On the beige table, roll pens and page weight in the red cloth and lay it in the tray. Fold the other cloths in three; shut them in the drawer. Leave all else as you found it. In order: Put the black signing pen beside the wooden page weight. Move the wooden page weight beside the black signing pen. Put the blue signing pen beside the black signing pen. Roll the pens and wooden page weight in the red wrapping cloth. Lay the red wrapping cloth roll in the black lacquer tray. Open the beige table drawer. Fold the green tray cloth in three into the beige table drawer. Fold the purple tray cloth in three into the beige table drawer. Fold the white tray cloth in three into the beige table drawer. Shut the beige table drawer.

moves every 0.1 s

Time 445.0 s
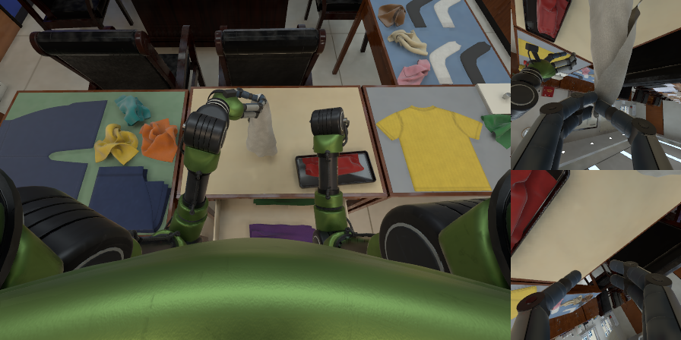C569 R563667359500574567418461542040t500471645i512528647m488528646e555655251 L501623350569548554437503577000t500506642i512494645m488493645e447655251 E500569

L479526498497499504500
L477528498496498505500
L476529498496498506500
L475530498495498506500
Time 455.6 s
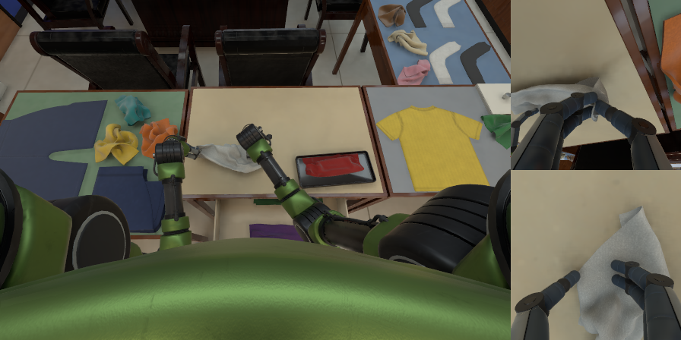C569 R495710355500600500504500400044t500469645i512530647m488530646e543652265 L436696347528591532423501564000t500506642i512494645m488493645e447654233 E500569

hold
hold
hold
Rt500502500i500499500m500499500
Rt500506499i500496500m500496500
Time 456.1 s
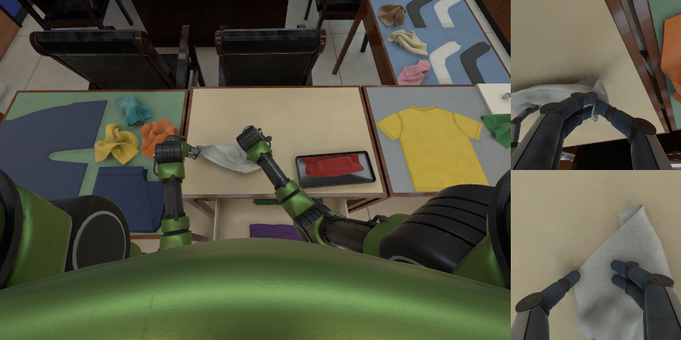C569 R495712355500600500504500400042t500470645i512529646m488529646e544652265 L436696347528591532423501564000t500506642i512494645m488493645e447654233 E500569

Rt500502500i500498500m500499500
Rt500507498i500494499m500495499
Rt500509498i500492499m500492499
Rt500506499i500494499m500494499
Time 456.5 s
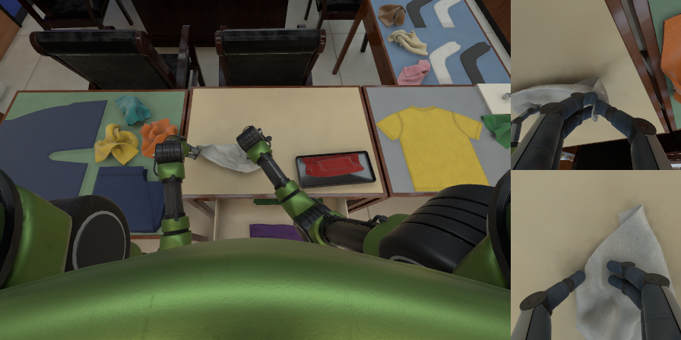C569 R495712354500600500504500400027t500478643i512522646m488523645e544652265 L436696347528591532423501564000t500506642i512494645m488493645e447654233 E500569

Rt500506499i500494499m500494499
Rt500503500
Rt500501500i500498500m500498500
Rt500497501i500502501m500501501
Rt500495502i500504502m500503502
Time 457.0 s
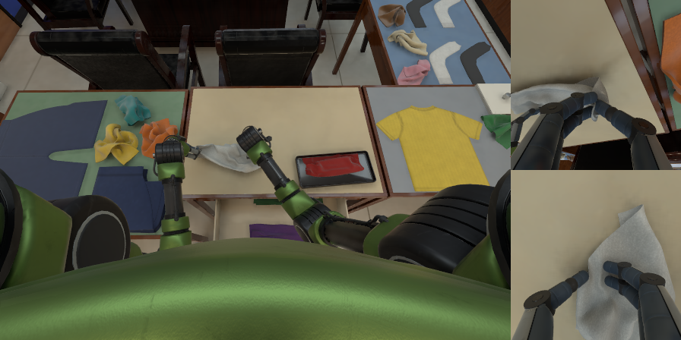C569 R495712354500600500504500400021t500481643i512519645m488519645e544652265 L436696347528591532423501564000t500506642i512494645m488493645e447654233 E500569

hold
Rt500500501i500500501m500500501
Rt500506499i500495499m500495499
Rt500511496i500491497m500491497
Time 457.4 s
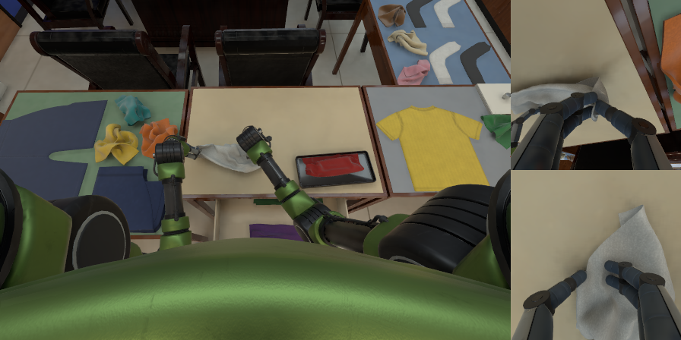C569 R495712355500600500504500400024t500479645i512520646m488520646e544652265 L436696347528591532423501564000t500506642i512494645m488493645e447654233 E500569

Rt500512496i500490497m500490497
Rt500509497i500492498
Rm500495499
Rt500504500i500496500m500496500
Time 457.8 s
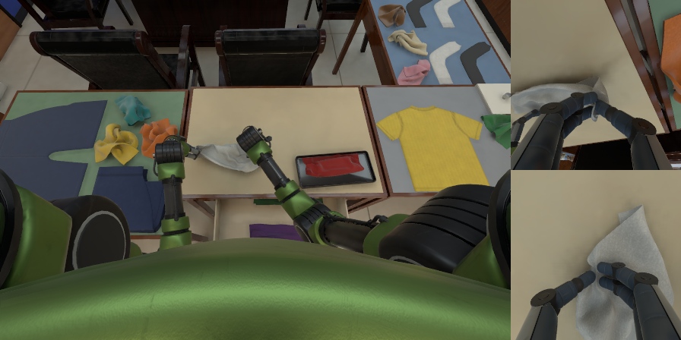C569 R495712354500600500504500400002t500491641i512510643m488510644e544652265 L436696347528591532423501564000t500506642i512494645m488493645e447654233 E500569

Ri500497500
Rt500503500i500497500m500497500
Rt500503500i500497500m500497500
Rt500503499i500496499m500496499
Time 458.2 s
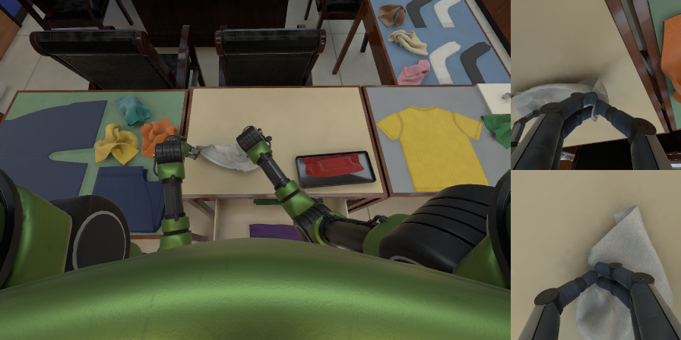C569 R495712354500600500504500400000t500495641i512507644m488507644e544652265 L436696347528591532423501564000t500506642i512494645m488493645e447654233 E500569

Rt500503499i500496499m500496499
Rt500504499i500496499m500496499
hold
Rm500496499
Rt500504499i500496499m500495499
hold
Rt500505498m500495498
Ri500495499m500494498
